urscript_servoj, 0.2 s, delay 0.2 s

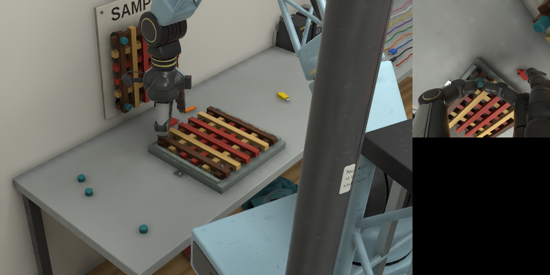R joints 6 42 12 106 -14 34 47, 704 37 907, 0 0 -100, 85 -53 0, 9, tips 0 -19 158, 30 101 173, 0 13 160, -30 107 171. Torso joints 559. Camera -377 513 1676, 73 -40 -56, -47 -88 2
servoj([0.0975, 0.7244, 0.2033, 1.8544, -0.2466, 0.5911, 0.8164])
rq_move(240)
set_thumb([0.000, -0.019, 0.158])
set_index([0.030, 0.101, 0.173])
set_middle([0.000, 0.013, 0.160])
set_ring([-0.030, 0.107, 0.171])
set_torso([0.559])

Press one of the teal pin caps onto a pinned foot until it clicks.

servoj([0.0929, 0.7374, 0.1980, 1.8518, -0.2525, 0.5887, 0.8130])
rq_move(255)
set_thumb([0.000, -0.017, 0.157])
set_middle([0.000, 0.008, 0.158])
set_ring([-0.030, 0.112, 0.168])
